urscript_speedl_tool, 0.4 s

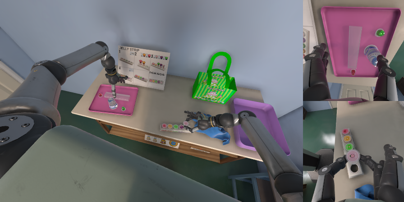R 226 717 313, -72 66 20, 28 2 96, 19, tips 0 -20 145, 23 81 144, 0 17 146, -23 78 145. L -249 668 576, 1 100 1, -18 1 -98, 126, tips 0 73 146, 23 -74 147, 0 -72 147, -23 -76 146. Base. Head 22 55. Camera 789, 0 82 57, 100 0 0

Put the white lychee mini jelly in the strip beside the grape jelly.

speedl(in_tool([-0.040, -0.002, -0.009, -0.01, 0.03, -0.01]), a=5) # right
rq_move(247) # right
set_thumb([0.000, 0.000, 0.000]) # right
set_index([0.000, 0.000, 0.000]) # right
set_middle([0.000, 0.000, 0.000]) # right
set_ring([0.000, 0.000, 0.000]) # right
speedl(in_tool([-0.007, -0.002, -0.007, -0.02, 0.01, 0.00]), a=5) # left
rq_move(11) # left
set_thumb([0.000, -0.017, 0.000]) # left
set_index([0.000, 0.021, 0.001]) # left
set_middle([0.000, 0.020, 0.000]) # left
set_ring([0.000, 0.016, -0.001]) # left
set_base([0.000, 0.000, 0.000])
set_head([0.00, 0.00])
